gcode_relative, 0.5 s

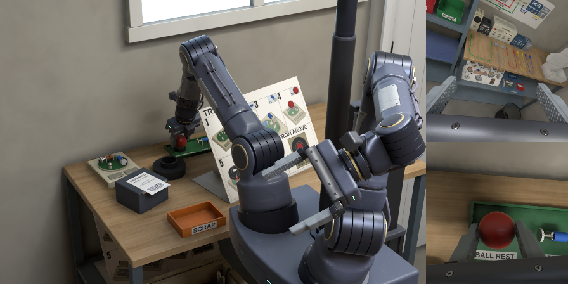R 6 -790 42, -4 -43 -90, -99 -13 11, 49. L 346 331 520, 84 -29 -45, -10 -91 40, 110. Base. Camera 943 1181 1172, -42 -78 -46, -88 48 0

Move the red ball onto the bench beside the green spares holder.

T1 G91 G1 X-0.5 Y-0.1 Z-4.6 A0.0 B0.0 C0.0 S60.6
